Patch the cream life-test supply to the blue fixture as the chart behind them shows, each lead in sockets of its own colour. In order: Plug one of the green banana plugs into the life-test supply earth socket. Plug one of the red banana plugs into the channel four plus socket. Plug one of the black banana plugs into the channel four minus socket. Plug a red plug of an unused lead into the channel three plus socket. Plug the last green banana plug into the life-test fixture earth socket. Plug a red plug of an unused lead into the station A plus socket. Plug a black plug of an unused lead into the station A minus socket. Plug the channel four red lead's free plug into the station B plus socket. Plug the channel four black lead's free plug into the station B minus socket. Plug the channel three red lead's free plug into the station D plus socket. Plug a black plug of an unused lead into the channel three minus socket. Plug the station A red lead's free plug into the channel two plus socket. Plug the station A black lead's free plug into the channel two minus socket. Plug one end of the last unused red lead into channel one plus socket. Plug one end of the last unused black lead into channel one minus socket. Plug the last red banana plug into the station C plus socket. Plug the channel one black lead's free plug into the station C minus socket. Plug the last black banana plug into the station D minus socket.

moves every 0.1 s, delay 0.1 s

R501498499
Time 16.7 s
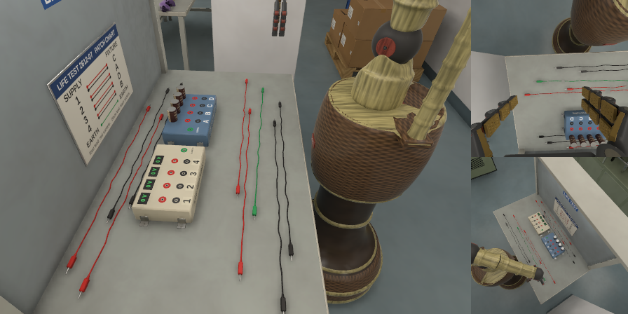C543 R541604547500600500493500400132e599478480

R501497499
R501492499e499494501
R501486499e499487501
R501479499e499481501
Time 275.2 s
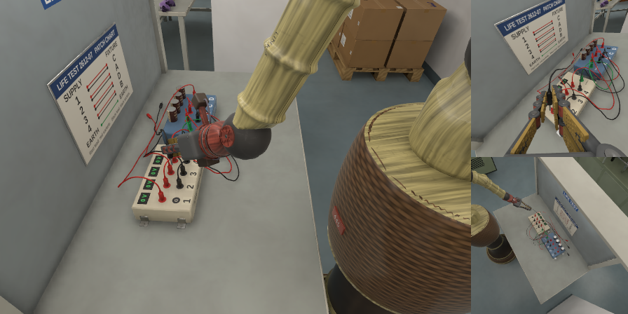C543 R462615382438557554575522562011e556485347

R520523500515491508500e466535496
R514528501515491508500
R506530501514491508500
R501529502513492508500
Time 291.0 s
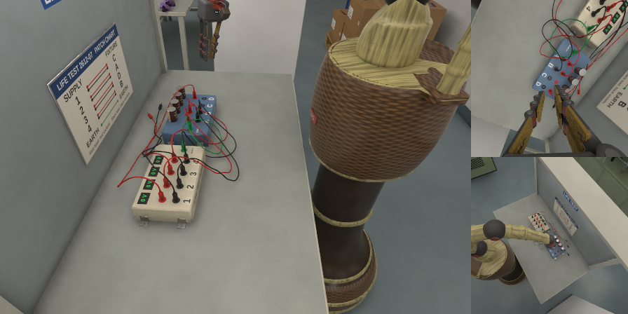C543 R476611508483599500417486446022e558474472

hold
hold
hold
hold
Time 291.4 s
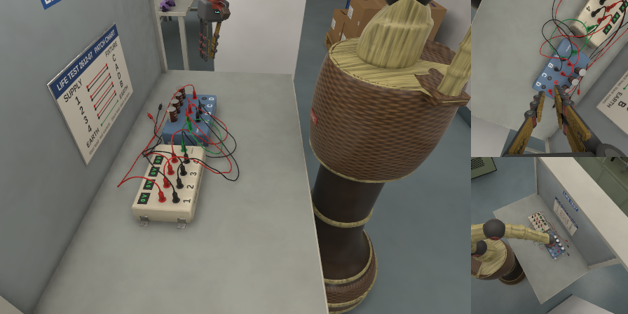C543 R476611508483599500417486446022e558474472

hold
hold
R494499500
R485501501
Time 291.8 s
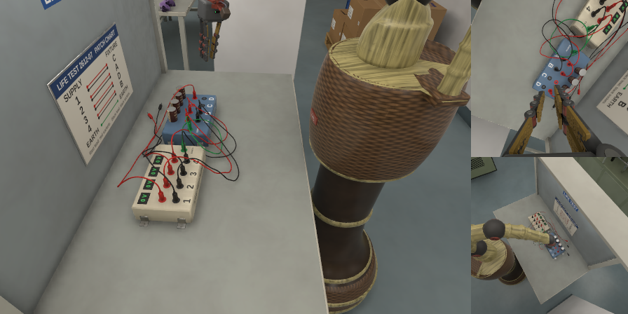C543 R476611508483599500417486446022e558474472

R475503502
R468506503
R460508504
R455510504
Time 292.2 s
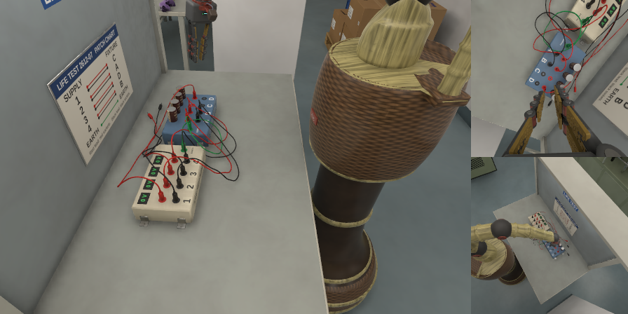C543 R464614509484599500417486446022e551479474

R452512504
R452515505
R453518504
R454521504
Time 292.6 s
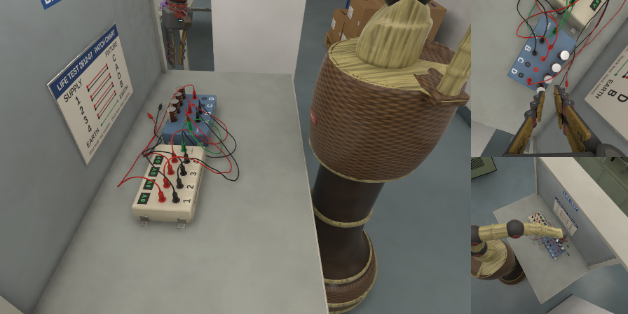C543 R443620511485599500417487446022e536490477

R457526504
R460530504
R464534503
R468538503
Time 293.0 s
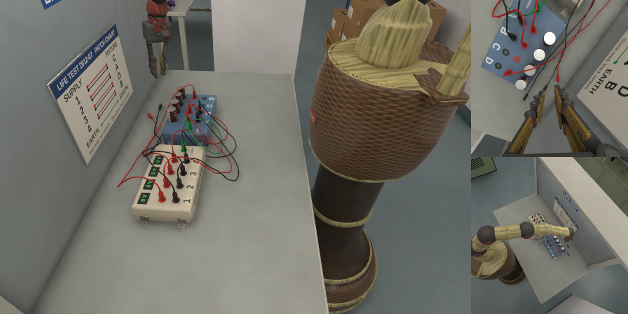C543 R424632513485599499417487446022e521507480

R475541502
R481541501
R489538500
R494535500
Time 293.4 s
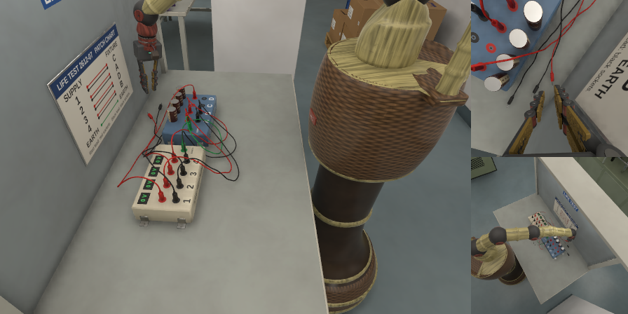C543 R414650514485599499417487446022e512527482

R498529500
R499523500
R501517500
R501511499
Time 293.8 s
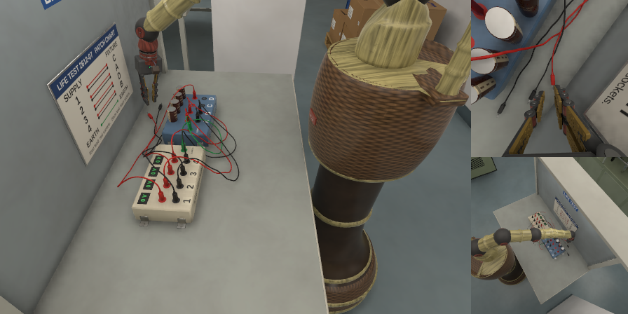C543 R412663514484599500417486446022e509540483

R502505499
hold
hold
hold
hold
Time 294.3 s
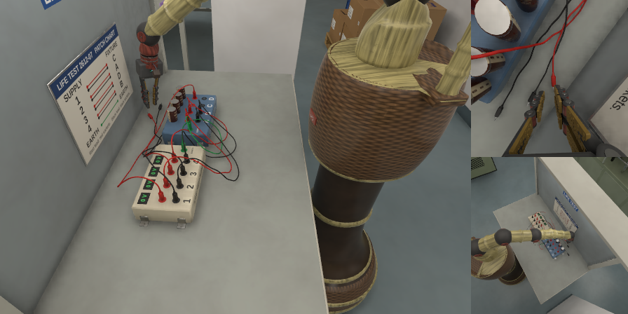C543 R412665514483599500417486446022e509542483

R501502491
R501507483500499500500
R501512479
R500515482500499500500
R501516488500499500500
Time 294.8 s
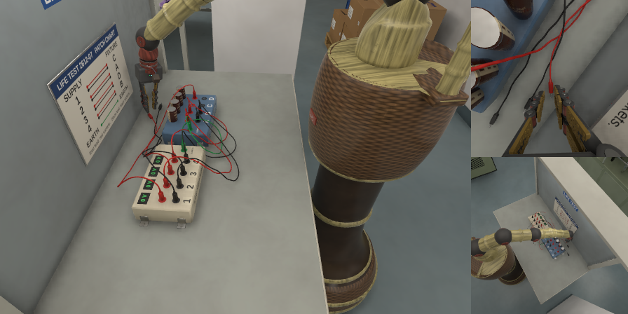C543 R412669509484599500417486445022e508544481

R502515494
R501510498
R501506499500499501500e501520498
Re501517498
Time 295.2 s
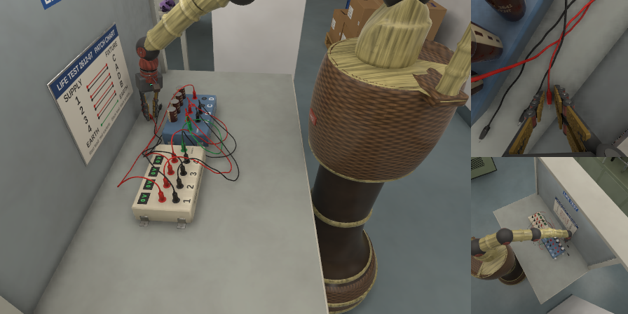C543 R412676506484599499418486445022e508550479

R502501498
hold
hold
hold
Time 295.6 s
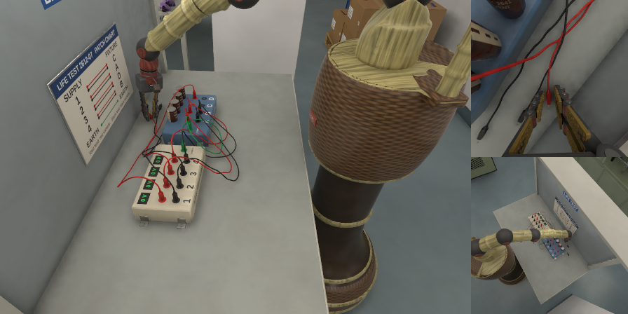C543 R411676506484599499418486444022e508552479

R502501498500500500478
hold
hold
hold
hold
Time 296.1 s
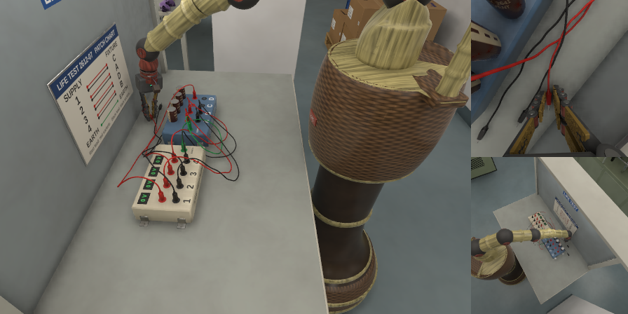C543 R412676506484599500418486444013e508552479

hold
hold
hold
hold
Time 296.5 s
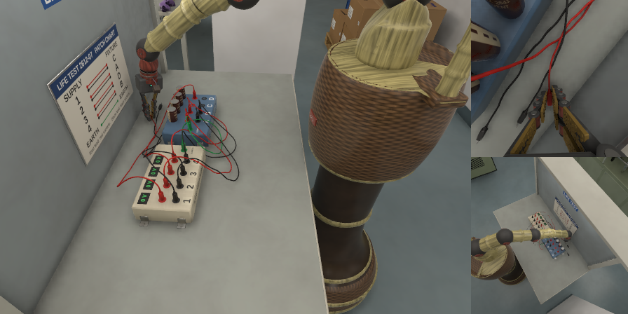C543 R411676506484599500418486444011e508552479

hold
R503490499
R503479499
R502464500
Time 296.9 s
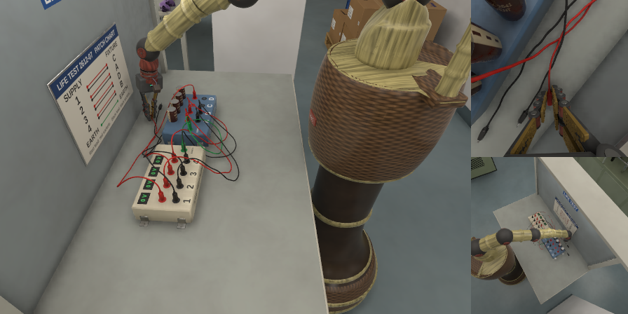C543 R412675506484599499418486444011e508551479

R504455499
R507448499
R511445499
R517447499499501499500
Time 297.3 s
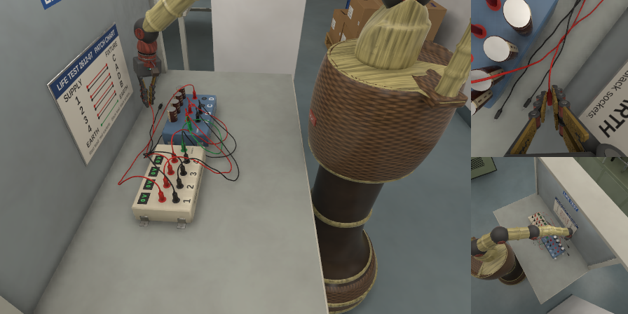C543 R413659506483599500418486444011e511535478

R523453498496503500500
R525464498492506502500
R524473499487509503500
R523481499485511503500
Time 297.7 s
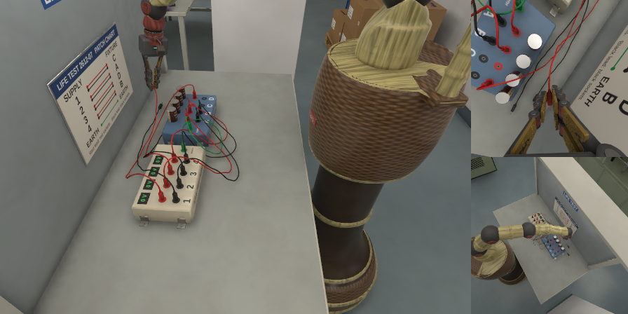C543 R422639506480598494416480450011e518515479

R523485499484512503500
R523487498485512504500
R523488498485511504500
R523489498485511504500
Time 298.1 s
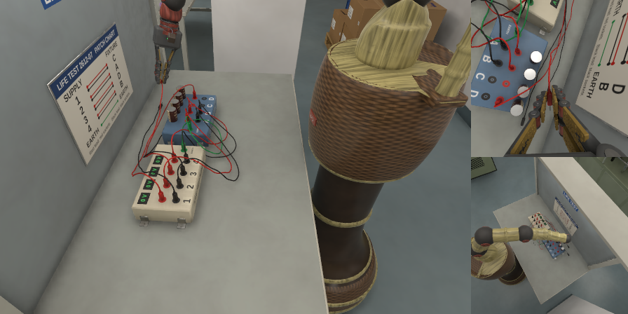C543 R431634505472593477410466471011e526507484

R523491498484511504500
R522492498485511504500
R521492499485512505500
R521493498485512504500
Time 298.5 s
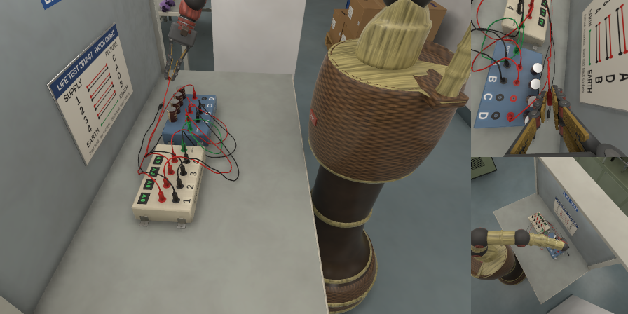C543 R440630505462585463410457494011e535504489

R521493498485511504500
R521493499485511504500
R521494499485511505500
R521495499485511505500
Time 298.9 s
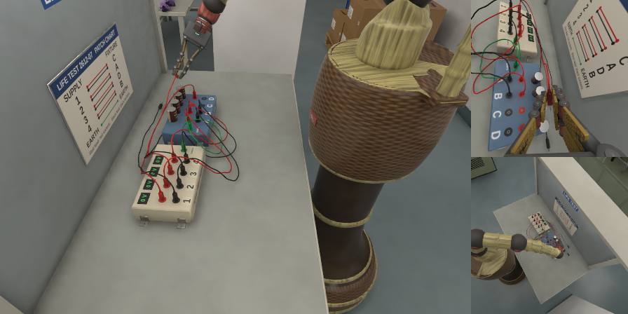C543 R448628505450573453414453520011e543504493

R521495499485511504500
R520494499485511504500
R520495499486511504500
R521496500486512504500
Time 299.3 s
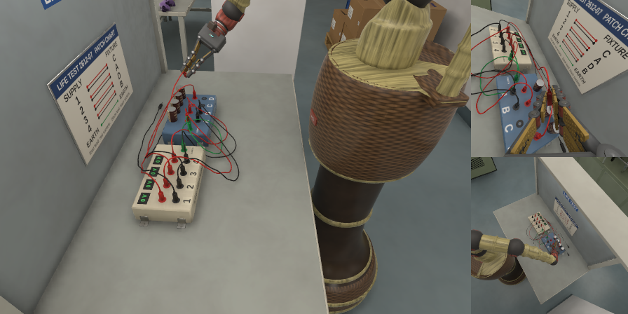C543 R457627505437558448422454543011e550505496

R521497500485512504500
R521497501485511505500
R521498501485511505500
R521502502485511505500
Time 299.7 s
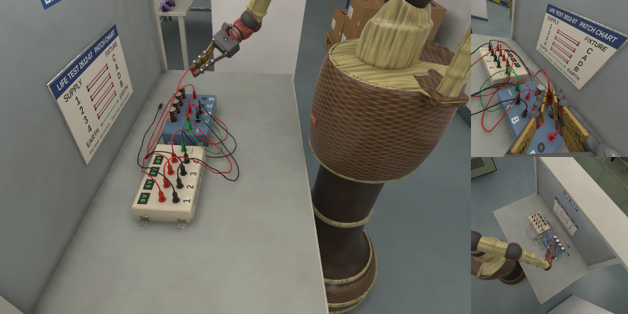C543 R465626506425543449434461564011e556508500

R519505503486511505500
R513511504486511504500
R506516504485512504500
R497519504485512504500
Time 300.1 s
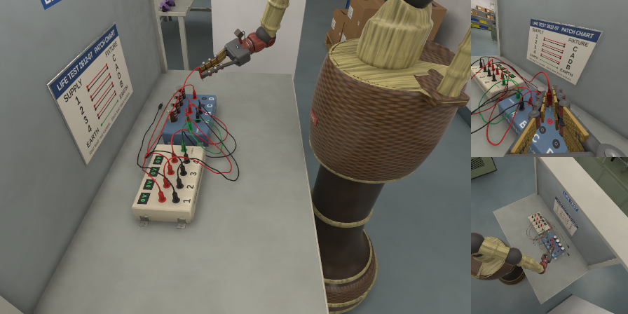C543 R471629508416529454446471579011e559515504

R492520503486512504500
R489519502487511504500
R489520501487511504500
R489520500488510504500
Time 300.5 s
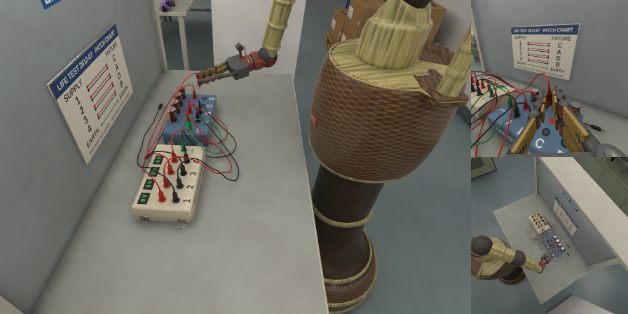C543 R468639510408514464463489592011e557529506

R489520500491508503500
R489519500495505501500
R490518500
R493515500
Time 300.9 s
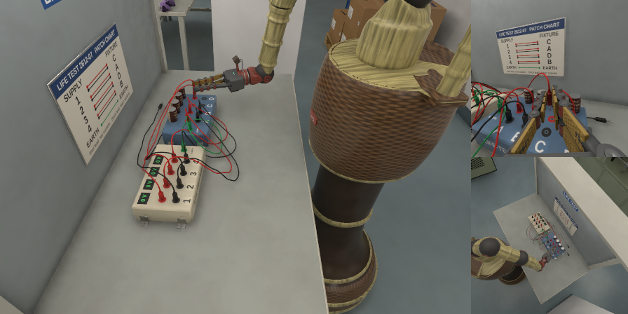C543 R463648510404507472472499596011e552543506

R495511500
hold
R501500498
hold
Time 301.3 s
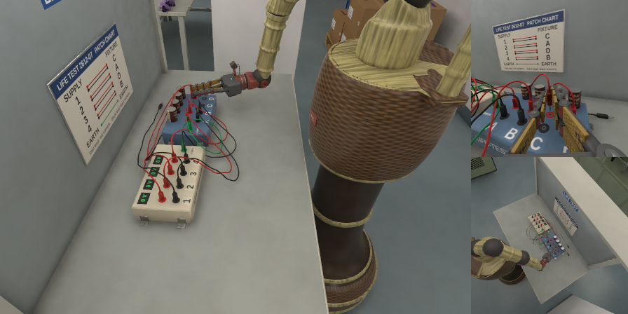C543 R461652511404507472472499596011e550548506

hold
hold
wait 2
R501498500
R501499500
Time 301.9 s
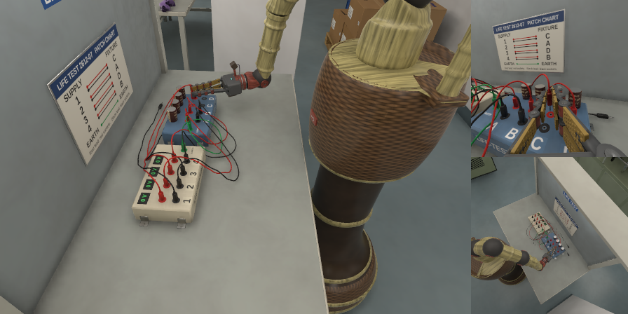C543 R461652510404507472472499596011e550548506

hold
hold
hold
R500501499500500501500
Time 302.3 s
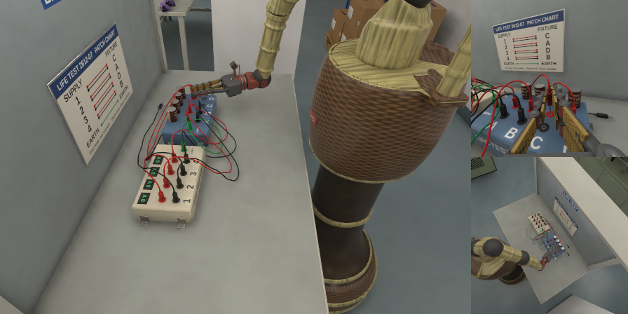C543 R461652511404507472472499596011e550548506

R500504499500500502500
R500505499
R501504500
R502504499
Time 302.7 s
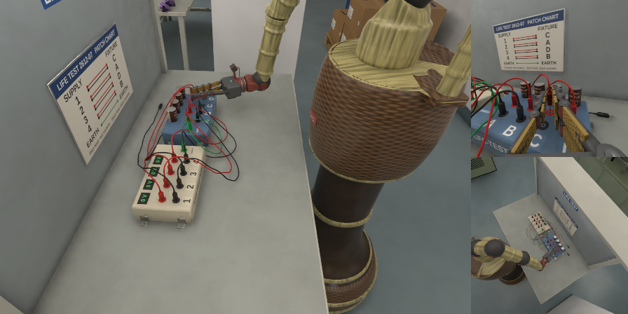C543 R460655511404506472472498596011e550551506

R502503499
R501502499
R501503499
hold
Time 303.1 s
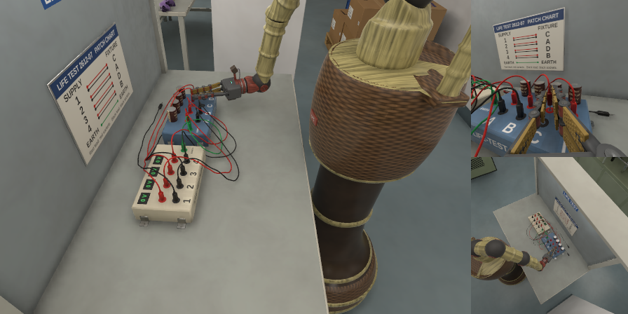C543 R461656511404505472472498596011e550553506

hold
R503502500
R506501500
hold
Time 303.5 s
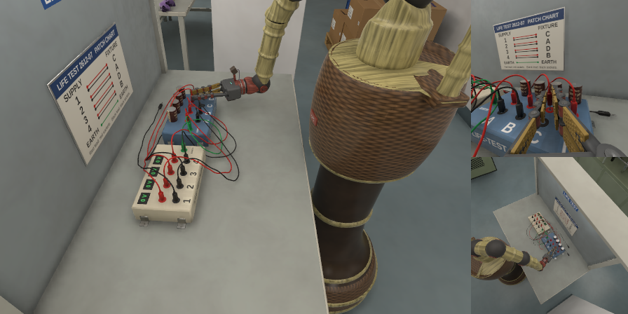C543 R460657511404505472472498596011e550554506

R505499500
R501500499
R498500498
R497499498
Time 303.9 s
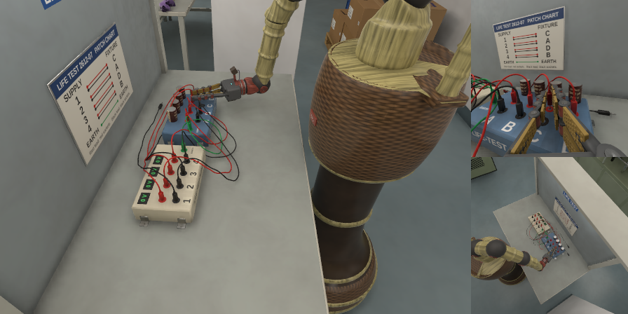C543 R460657511404505472472498596011e550554506

R498499499
R500499500
R502499500
hold
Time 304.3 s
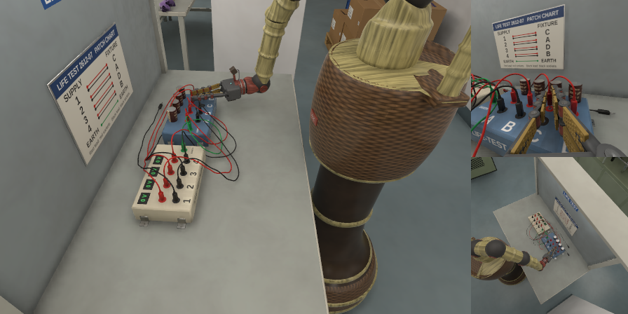C543 R460657511404506472472499596011e549554506

hold
R502501499
R501504499501500499500
R501508499
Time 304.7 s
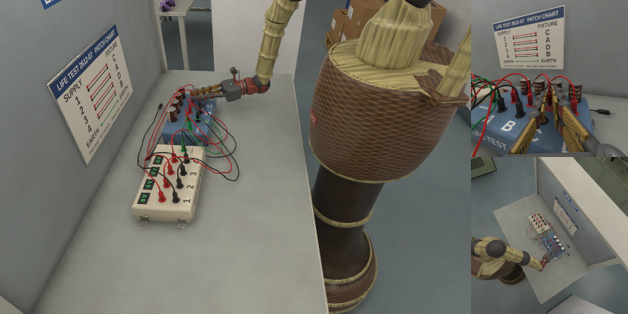C543 R460657511404505472472498596011e550554506

R501508499500500498500
R501509499
R502510498501501497500
R502509498
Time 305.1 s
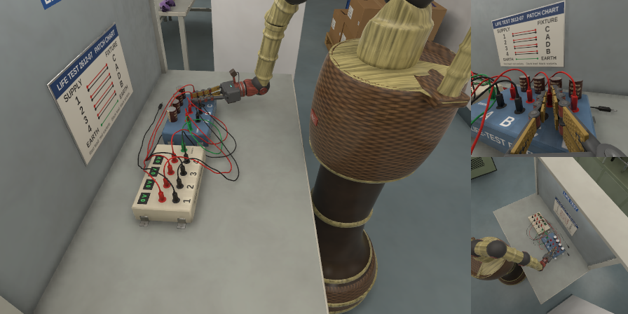C543 R460660511404506472472499596011e549557507

R502510498501500497500
R502511498
R502510498
R502506498501501497500
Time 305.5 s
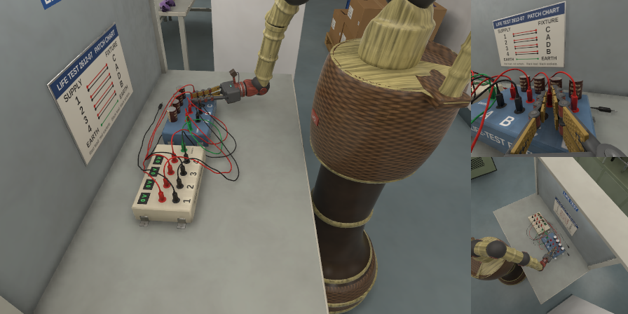C543 R460660511404506472471498596011e549557507

R502502499500501498500
R502498499500501500500
R502496499
R502495500
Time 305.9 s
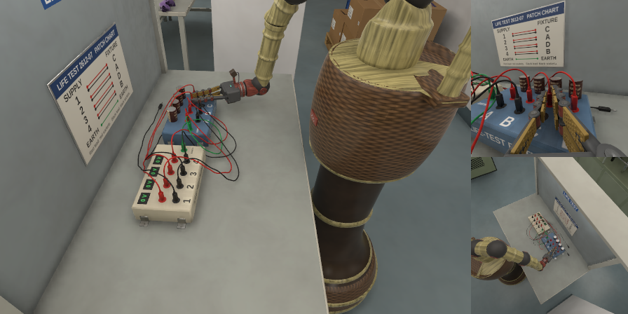C543 R460660511404506472472498596011e549557507

R502495500500500501500
hold
hold
R502495500500500501511
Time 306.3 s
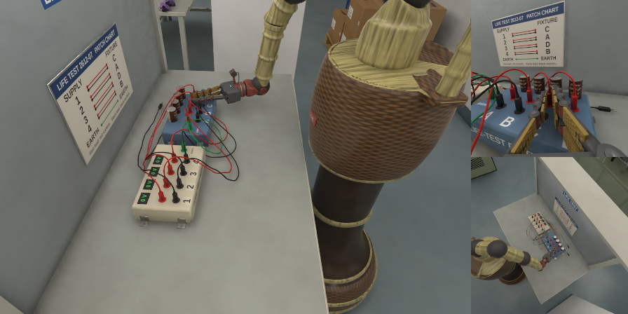C543 R460660511404506472472499596011e549556507

hold
hold
hold
hold
hold
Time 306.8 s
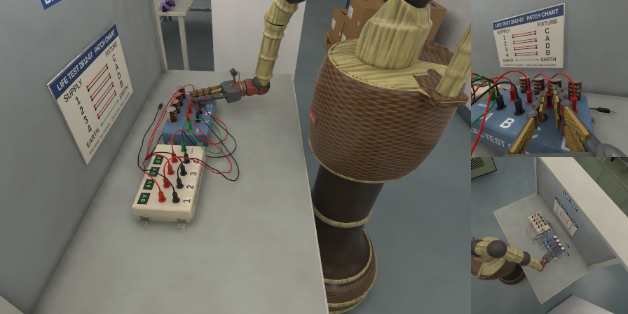C543 R460659511404505472472498596020e549556507

R501499499
R508498501
R517496503
R528491506
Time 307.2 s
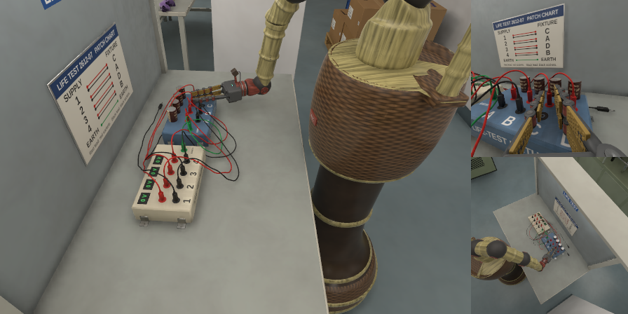C543 R461659511404505472472498596022e550556507

R534483508501499499500
R535471507505496496500
R531459504510493493500
R524451502513491490500
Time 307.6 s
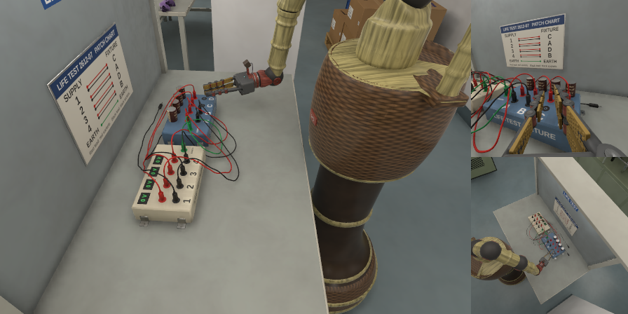C543 R476651515405511470470495595022e558546511

R518450500514490489500
R513451501514490489500
R509453502514489489500
R502455507514489489500
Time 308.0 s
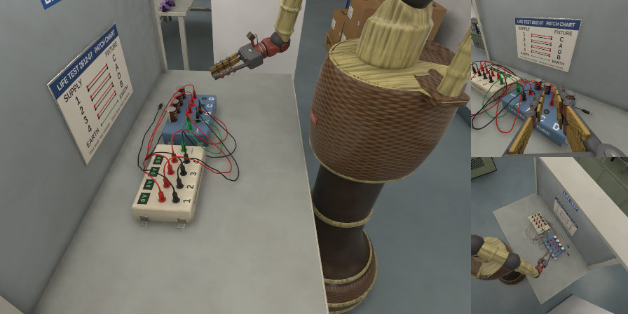C543 R483631515413532463457483588022e565516509

R494458512514490489500
R484466515513490489500
R475474517513490489500
R468484516514490489500
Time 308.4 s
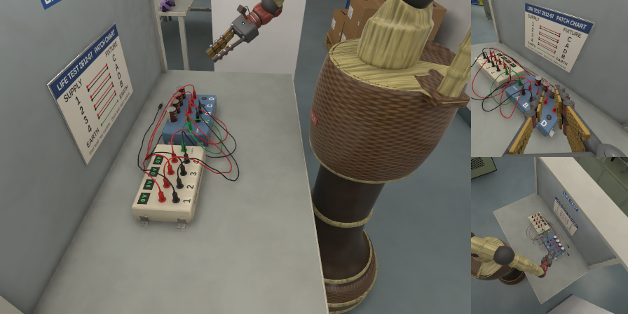C543 R481617519423550461444475579022e567494502

R464491513514490489500
R463497509514491489500
R463499508514491490500
R463502506514491490500
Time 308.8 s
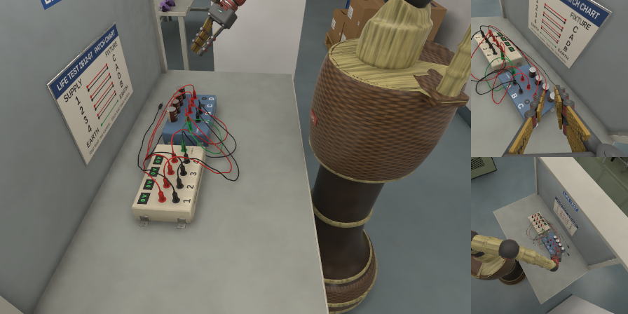C543 R463614526441571463427471562022e557489499

R463504505514492490500
R463507504515492490500
R463509503515491490500
R463512503514491490500
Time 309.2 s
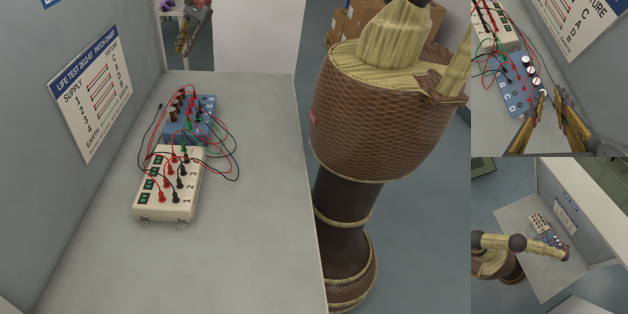C543 R449617528455584471417472548022e543490498

R464515503514492490500
R465521502514492490500
R467526502514491490500
R471533502514491490500
